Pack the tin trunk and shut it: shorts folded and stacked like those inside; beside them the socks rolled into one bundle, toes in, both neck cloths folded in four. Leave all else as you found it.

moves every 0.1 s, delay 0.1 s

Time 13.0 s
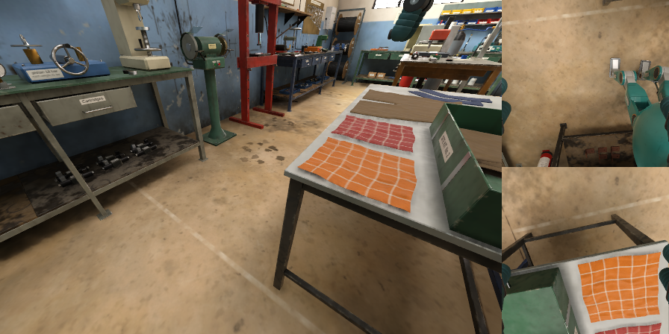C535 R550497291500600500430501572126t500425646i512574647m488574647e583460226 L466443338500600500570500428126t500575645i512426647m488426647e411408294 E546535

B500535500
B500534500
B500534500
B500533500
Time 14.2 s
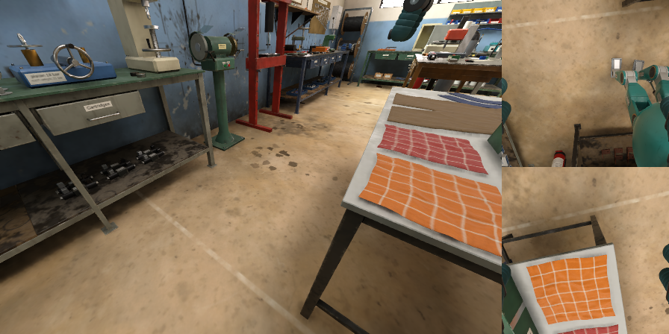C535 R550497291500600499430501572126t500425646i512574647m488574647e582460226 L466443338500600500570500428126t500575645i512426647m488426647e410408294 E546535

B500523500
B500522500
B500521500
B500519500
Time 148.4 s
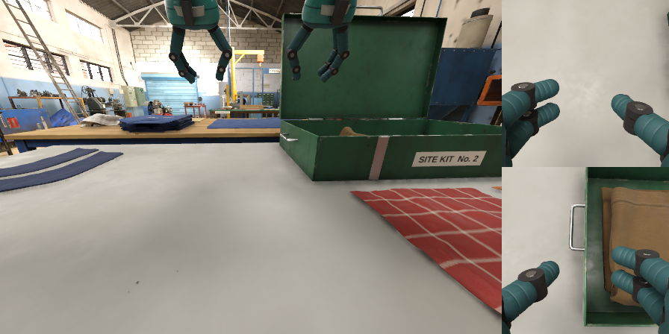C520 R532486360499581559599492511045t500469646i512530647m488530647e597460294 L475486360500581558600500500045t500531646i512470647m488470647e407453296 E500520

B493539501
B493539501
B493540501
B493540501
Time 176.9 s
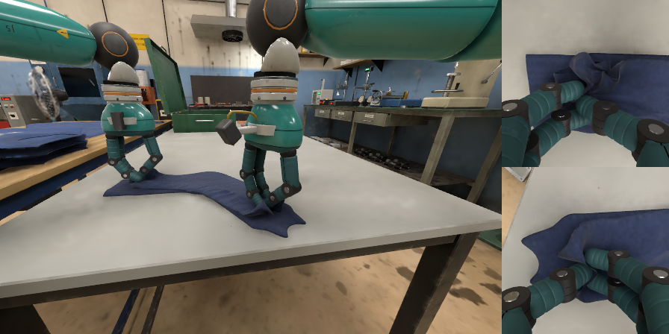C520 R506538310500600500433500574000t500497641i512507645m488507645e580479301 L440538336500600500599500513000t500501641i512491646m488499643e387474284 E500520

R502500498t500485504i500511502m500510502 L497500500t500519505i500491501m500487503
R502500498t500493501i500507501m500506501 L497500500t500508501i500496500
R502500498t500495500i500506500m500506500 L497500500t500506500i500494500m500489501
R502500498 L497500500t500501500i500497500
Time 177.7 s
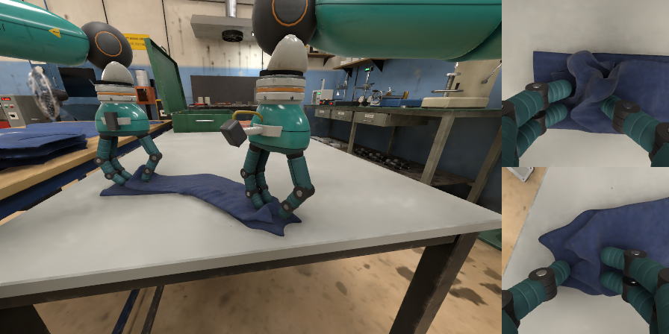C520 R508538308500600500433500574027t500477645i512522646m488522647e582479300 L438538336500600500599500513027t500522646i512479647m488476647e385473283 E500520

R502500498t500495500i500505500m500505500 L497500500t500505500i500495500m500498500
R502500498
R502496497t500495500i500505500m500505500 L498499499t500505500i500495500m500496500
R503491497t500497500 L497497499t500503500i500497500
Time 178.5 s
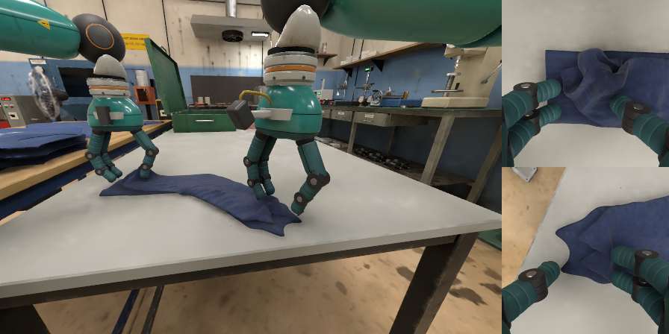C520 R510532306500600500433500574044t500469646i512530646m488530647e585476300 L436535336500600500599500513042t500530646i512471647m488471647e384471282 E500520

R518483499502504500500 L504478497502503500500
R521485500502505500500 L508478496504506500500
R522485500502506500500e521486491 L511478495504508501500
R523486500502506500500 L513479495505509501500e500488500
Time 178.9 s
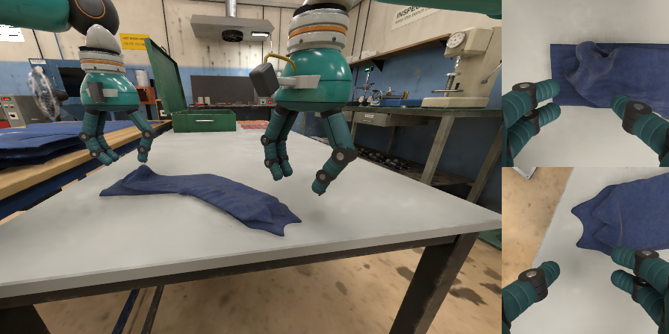C520 R517524306499600503437498578044t500469646i512530646m488530647e592471297 L437525335500600503600500508043t500531646i512470647m488471647e383467281 E500520

R524486500502505500500 L514480495505509501500
R524486500502505500500 L514479494505509501500
R524486500502506500500 L515479494505509501500
R523487500502506500500 L514480495505509501500
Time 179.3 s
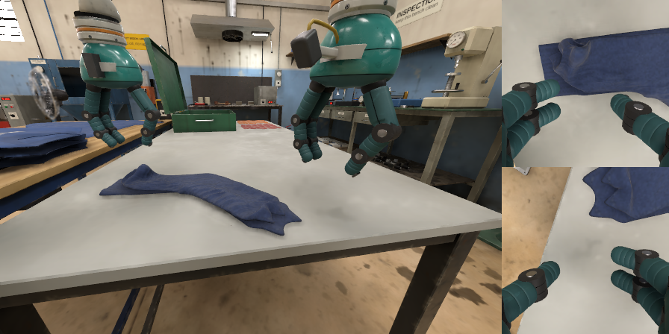C520 R527518306499600506444495582044t500469646i512530646m488530647e602465292 L443515333499599511600501494043t500531646i512470647m488471647e384463282 E500520

R518489500502504500500 L511484496504507500500
R513493500501503500500 L508489497502505500500
R507496500 L504495498501503500500
hold
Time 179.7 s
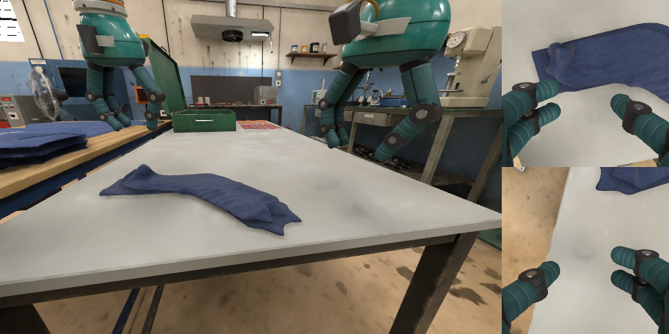C520 R535513306500600509450492586044t500469646i512530646m488530647e609462287 L448508331500599517599503484043t500531646i512470647m488471647e385460282 E500520

hold
hold
R505500502500501500500 L507501498499502500500
R512499503501502500500 L515502495499505501500t500499500i500501500
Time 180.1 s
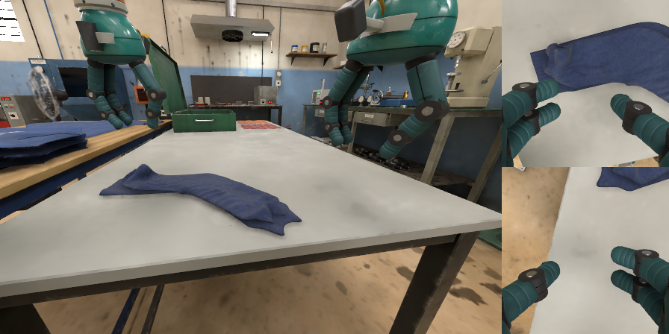C520 R536513306500600509450492586044t500469646i512530646m488530647e609462286 L449508331500598517598503483043t500531646i512470647m488471647e385460282 E500520

R519498505501503500500 L524504491498508501500
R523497506501504500500 L530505489498510501500m500501500
R526497507502504501500 L533505488497511501500
R526497507502504501500 L534505488497511501500t500498499i500501499
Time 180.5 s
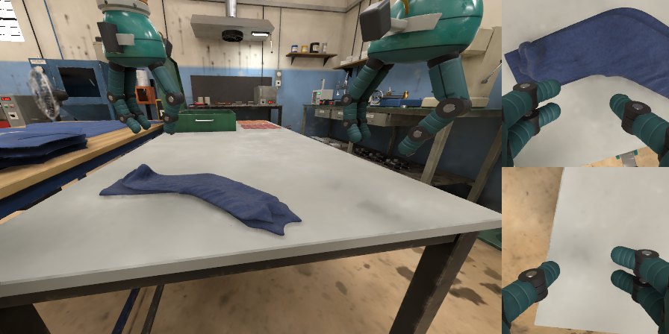C520 R545512308500599510454491589044t500469646i512530646m488530647e615460281 L460510326501599515595504470042t500530646i512471647m488471647e390461287 E500520

R526498507501504500500 L534506487497511502500t500499500i500501500m500501500
R526497507501504500500 L533506488498511502500t500499500e525500515
R526497507502505500500 L533506488498511501500t500499500i500501500m500502500
R526497507502505501500 L533505488497511501500i500501500m500501500
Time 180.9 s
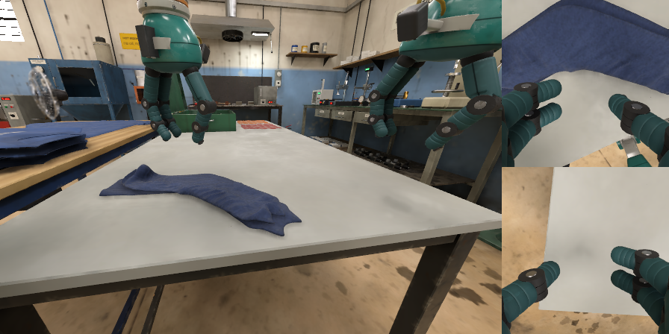C520 R556511311500599513460488591044t500469646i512530646m488530647e622458272 L474512321500599511589505455040t500529646i512472647m488472647e401463294 E500520

R526498507501504501500 L533508488497511501500i500502500m500502500
R526497507501504500500 L532509489497511501500i500501500
R525497507502504500500 L530512489498510501500t500496499i500502499m500504499
R525497508502504500500 L529514489498510501500t500499500i500501500m500501500
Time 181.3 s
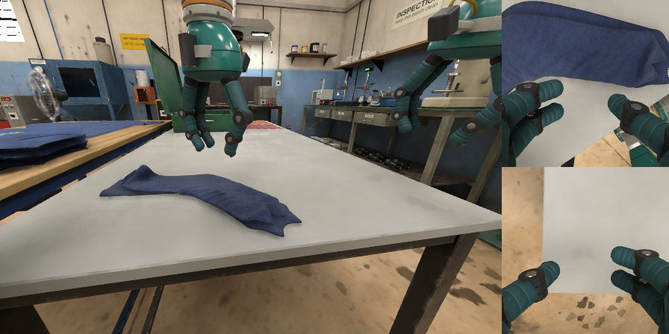C520 R567510315500599515466486593044t500469646i512530646m488530647e627456263 L488516315500600506580504440038t500528646i512473647m488474647e413465300 E500520

R524497508502504501500 L528517489499509502500t500499500
R524498508501505501500 L526520490499507502500i500499500
R523498508501506501500 L524523491499506502500i500501500
R521498508501507501500 L522524492500506502500
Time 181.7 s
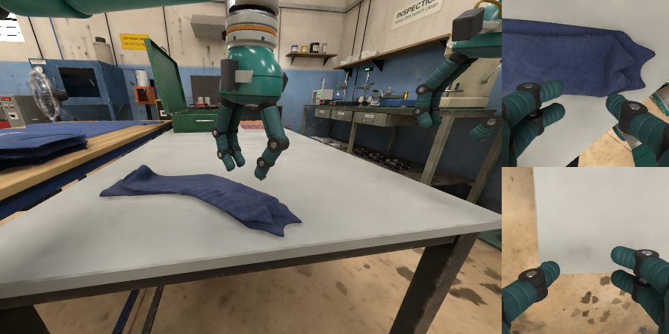C520 R578509318500599517473484595044t500469646i512530646m488530647e631453256 L500524311498600504572505431035t500527645i512474646m488475647e425469303 E500520

R515499507500507501500 L518520493500505501500
R508499506500506501500 L513515495500504501500
R503500503 L506509498
R501500501
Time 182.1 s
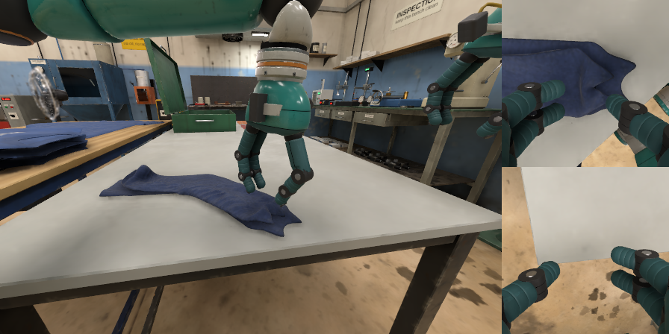C520 R583508321500599517482483597044t500469646i512530646m488530647e631452254 L507532308496600504567506426035t500527645i512475646m488474647e434474304 E500520

hold
hold
L501502499t500501500i500499500m500499500
L501505498t500503500i500496500m500497500
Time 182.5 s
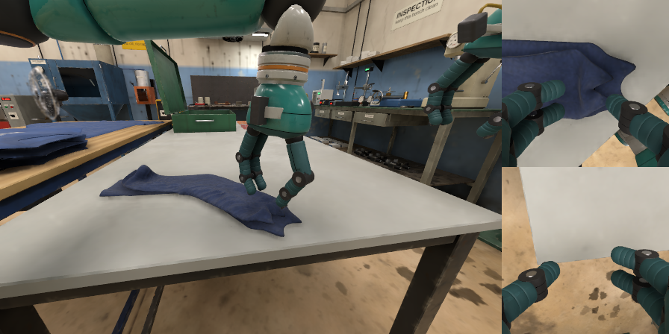C520 R583508321500598517482483597044t500469646i512530646m488530647e632452253 L507532308496600505567506426035t500527645i512475646m488474647e434474304 E500520

L501508497
L502509497499500499500t500504500i500496500m500496500
L502508497
L501506498
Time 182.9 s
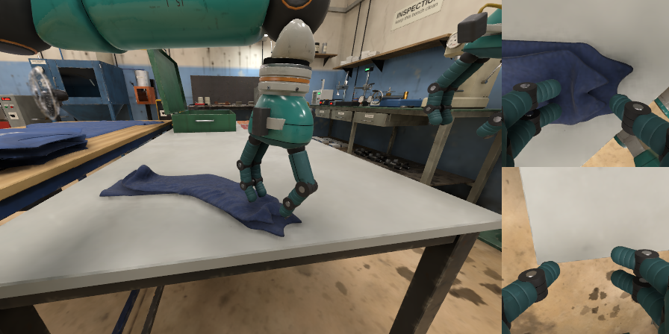C520 R583508321500598517482483597044t500469646i512530646m488530647e632452253 L508536307497600504567505426042t500530645i512471646m488471647e435476304 E500520

L500504499
hold
L500500500
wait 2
L500501500
L500502500
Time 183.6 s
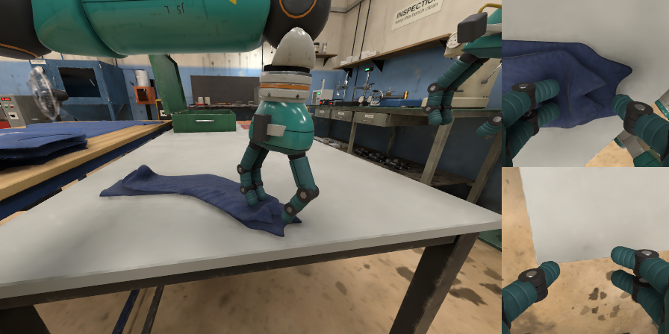C520 R583508321500598517482483597044t500469646i512530646m488530647e632452253 L508537306497600504567505426044t500531645i512470646m488470647e435477304 E500520

L500504500
L500504500
L500505500
L500505500
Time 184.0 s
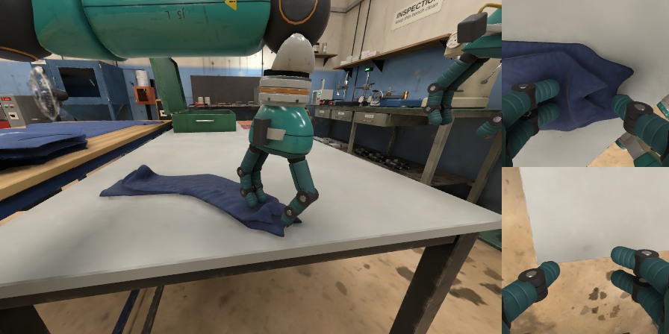C520 R583508321500598517482483597044t500469646i512530646m488530647e632452253 L508538306497600504567505426044t500531645i512470646m488470647e435478303 E500520

L500504500
L500502500
L500502500
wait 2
L499502501t500498500i500501500m500502499
L498502502500500501500t500492498i500506499m500507498
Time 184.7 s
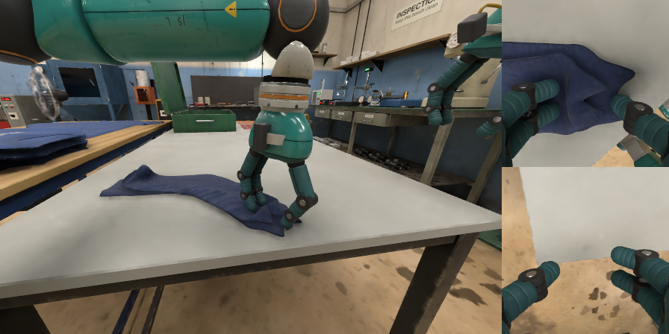C520 R583508321500598517482483597044t500469646i512530646m488530647e632452254 L508539306497600504567505426044t500531645i512470646m488470647e435479303 E500520

L498502502t500482495i500513497m500514497
L498502502501500501500t500480494i500515496m500516496
L498501502t500477491i500519494m500520494
L498500502t500482493i500517495m500517495
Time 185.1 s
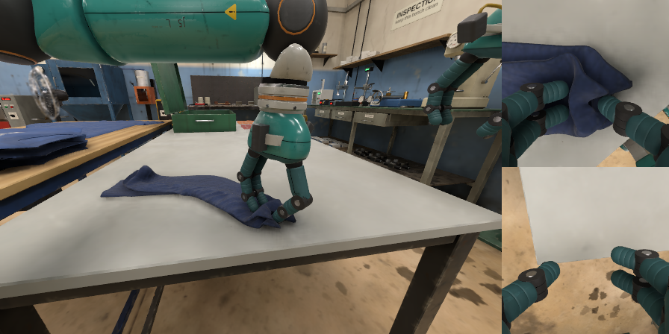C520 R583508321500599517482483597044t500469646i512530646m488530647e632452253 L507540307496600504567506426018t500516641i512480644m488481644e435479303 E500520

L498500502t500489496i500512497m500512497
L498500502t500496501i500506500m500506500
L498500502t500498502i500504501m500504501
L498500503501500501500
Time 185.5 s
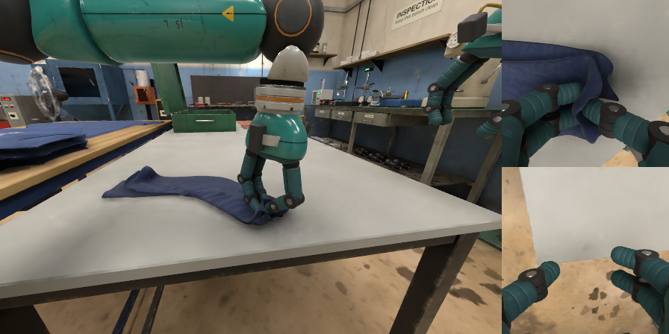C520 R583508321500598517482483597044t500469646i512530646m488530647e632452253 L506540308496600505567506426000t500505638i512491642m488492642e434478303 E500520

Li500504500
L499500502t500498500m500504499
L498501502
L497501503t500495499i500506499m500506499
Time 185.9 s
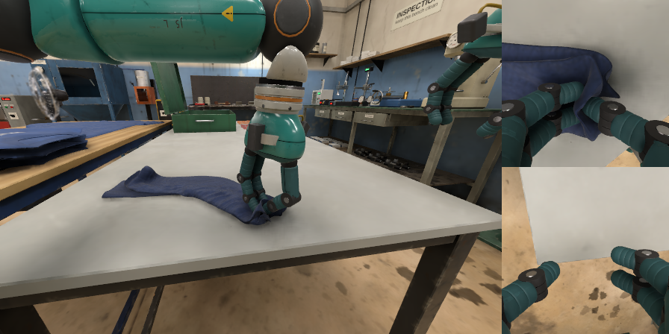C520 R583508321500598517482483597044t500469646i512530646m488530647e632452253 L506540309495600506567508426000t500506641i512491644m488492644e434478303 E500520

L498501502t500488495i500511496m500511496
L498501502t500485492i500514494m500514494
L498501502501500501500t500480488i500518491m500518491
L498501502
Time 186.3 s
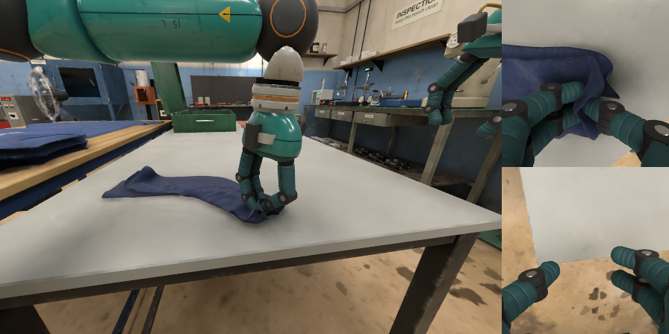C520 R583508321500598517482483597044t500469646i512530646m488530647e632452253 L505540310495600506567508426000t500505642i512492645m488493645e433478303 E500520

Lt500480488m500518491
Li500518491
hold
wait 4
L499499501498500498500
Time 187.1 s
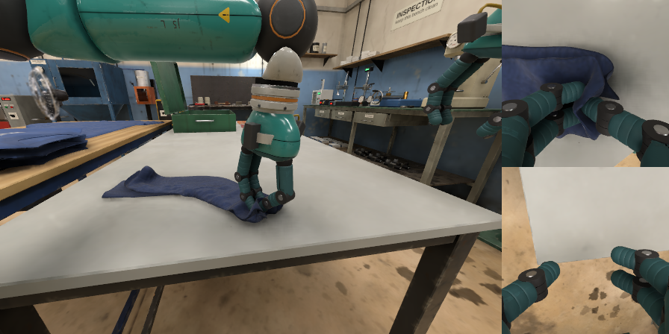C520 R583508321500598517482483597044t500469646i512530646m488530647e632452254 L504540310494600507567509426000t500505641i512492645m488493645e433478303 E500520

L498497502496500496500
L498495503493500493500
L498493503491500492500
L497492503490500491500
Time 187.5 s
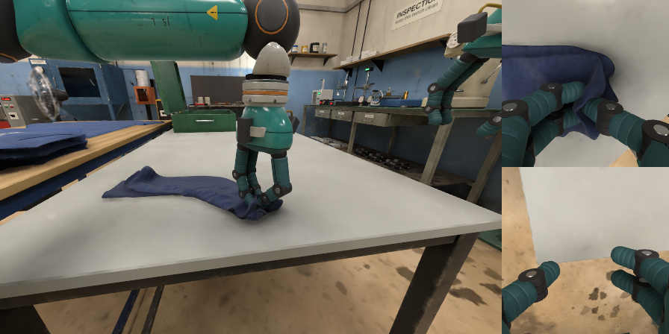C520 R583508321500598517482483597044t500469646i512530646m488530647e632452253 L504538311501600499567498426000t500505641i512492645m488493645e429478303 E500520

L497492503490500491500
L497492503490500491500
L497493503490500491500
L496495504491500491500
